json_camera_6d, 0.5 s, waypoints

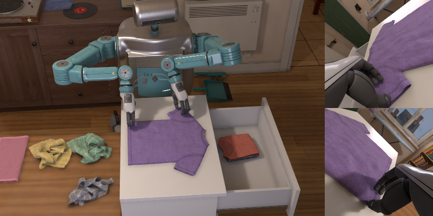R -140 58 2042, 2 76 65, 5 65 -76, 24, tips 15 28 125, 21 67 125, 4 67 126. L 83 7 2095, 2 76 65, -54 -53 65, 35, tips 15 -22 125, 21 -71 125, 4 -71 125. Base. Camera 1600, -2 -76 -65
{"right": {"position": [-0.140, 0.058, 2.042], "rotation": [0.999, -0.044, 0.023, 0.046, 0.646, -0.762], "gripper": 0.024, "thumb": [0.015, 0.028, 0.125], "index": [0.021, 0.067, 0.125], "middle": [0.004, 0.067, 0.126]}, "left": {"position": [0.083, 0.007, 2.095], "rotation": [-0.841, 0.363, -0.401, -0.541, -0.535, 0.649], "gripper": 0.035, "thumb": [0.015, -0.022, 0.125], "index": [0.021, -0.071, 0.125], "middle": [0.004, -0.071, 0.125]}, "base": [0.000, 0.000, 0.000]}

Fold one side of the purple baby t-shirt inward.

{"right": {"position": [-0.140, 0.068, 2.050], "rotation": [0.999, -0.044, 0.024, 0.046, 0.646, -0.762], "gripper": 0.025, "thumb": [0.015, 0.027, 0.125], "index": [0.021, 0.067, 0.125], "middle": [0.004, 0.067, 0.126]}, "left": {"position": [0.083, 0.017, 2.103], "rotation": [-0.846, 0.358, -0.395, -0.532, -0.539, 0.653], "gripper": 0.034, "thumb": [0.015, -0.022, 0.125], "index": [0.021, -0.071, 0.126], "middle": [0.004, -0.071, 0.125]}, "base": [-0.001, 0.000, 0.000]}
